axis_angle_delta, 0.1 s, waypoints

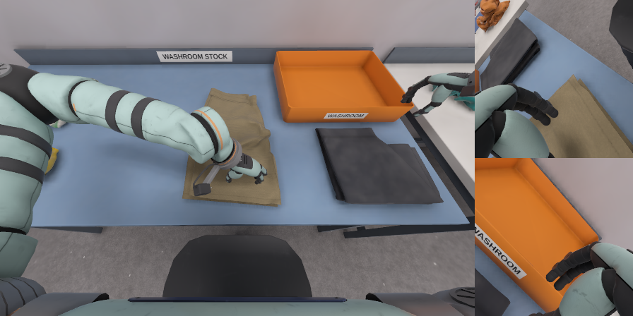R 513 -480 962, 0 0 -100, 100 0 0, 40, tips 13 13 105, 18 66 106, 3 65 105. L 330 -18 878, 2 13 -99, -5 99 13, 62, tips 13 -2 105, 18 -76 105, 3 -77 105. Base. Head 0 49. Camera 178 -2 1273, 48 0 -87, 0 -100 0

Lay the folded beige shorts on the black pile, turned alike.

right position: 0.0 0.0 0.0; rotation: 0.80 -0.57 0.18 0.2; gripper: 3.9; thumb: 0.0 -0.1 0.0; index: 0.0 0.1 -0.1; middle: 0.0 0.1 0.0
left position: 1.1 2.6 0.6; rotation: -0.06 -0.06 1.00 7.5; gripper: 6.1; thumb: 0.0 0.0 0.0; index: 0.0 0.0 0.0; middle: 0.0 0.1 -0.1
base: 0.0 0.0 0.0
